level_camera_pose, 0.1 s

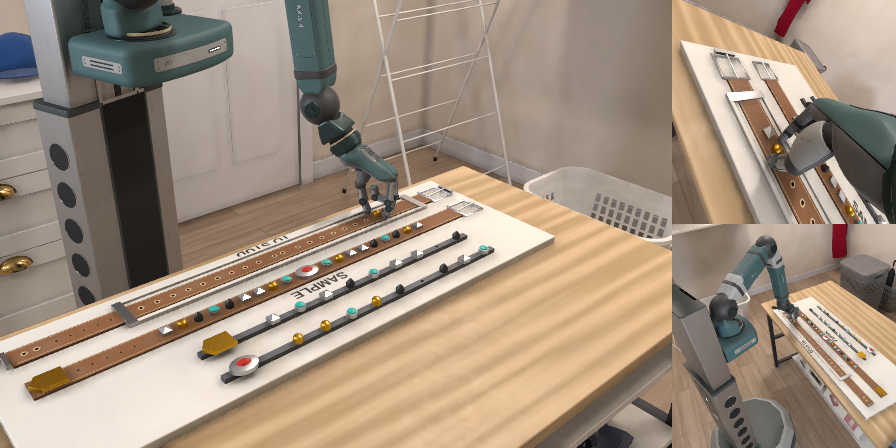R 83 626 1237, 1 100 0, 92 -1 -39, 13, tips 15 27 124, 15 66 126, 7 44 69. Base. Camera 1382, 0 47 88, 100 0 0
R521657559501600500592499461013t500500500i500500500m500500500 B500500500

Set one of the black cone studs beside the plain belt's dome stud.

R521655559501600500592499461013
